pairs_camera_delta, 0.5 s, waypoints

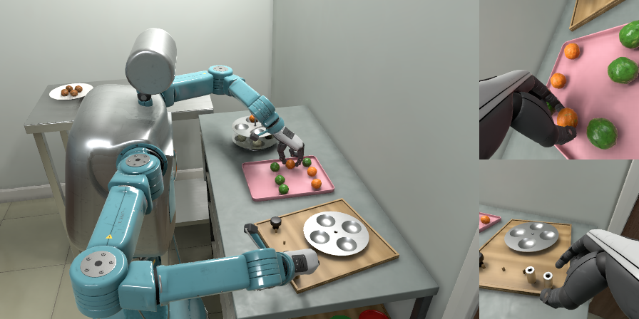R 123 243 943, -9 34 94, 99 -10 13, 26, tips 15 18 124, 15 75 126, 6 43 75. L 179 10 1406, 8 74 66, -93 -18 31, 16, tips 15 -23 124, 15 -65 125, 7 -44 72. Base. Camera 793, -2 -84 -54

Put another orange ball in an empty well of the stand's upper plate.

R: position x=+0 y=+0 z=+0 grip=+1 thumb thumb_x=+0 thumb_y=+0 thumb_z=+0 index index_x=+0 index_y=+0 index_z=+0 middle middle_x=+0 middle_y=+0 middle_z=+0 | L: position x=-2 y=-12 z=-6 rotation rx=+0.0 ry=-0.1 rz=+0.1 grip=-15 thumb thumb_x=+1 thumb_y=-8 thumb_z=-2 index index_x=+1 index_y=+7 index_z=-2 middle middle_x=+0 middle_y=+0 middle_z=-4
